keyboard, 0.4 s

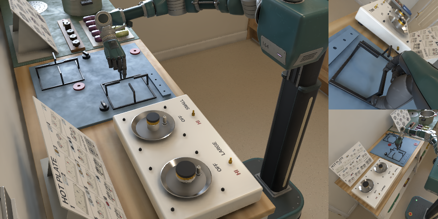R -190 838 1231, 8 98 -18, 39 -20 -90, 37, tips 14 11 124, 13 82 125, 6 44 66, -9 40 59, -21 40 54. Base. Camera 1767, -1 65 76, 100 2 0

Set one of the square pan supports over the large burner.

> r5 x15 middle 0 1 -2 ring -1 1 -1 little -1 2 -2
